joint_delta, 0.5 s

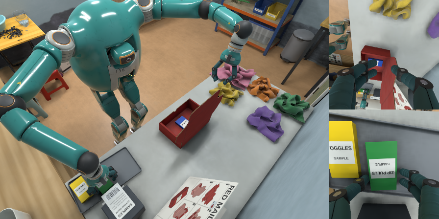R joints 75 78 -83 84 94 -64 -70, 485 -432 801, 0 0 -100, -4 100 0, 63, tips 0 -40 146, 12 41 147, -12 41 147. L joints 86 65 -57 78 -75 86 40, 566 242 1008, 4 -34 -94, 99 14 -1, 29, tips 0 23 145, 12 -22 147, -12 -22 147. Torso joints 463. Base. Camera 823 -436 1633, -41 45 -79, 72 69 2

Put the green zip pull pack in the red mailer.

R502499499501494496505475t500506499i500495500m500495500 L501500500500500500500499t500500500i500500500m500500500 B500500500
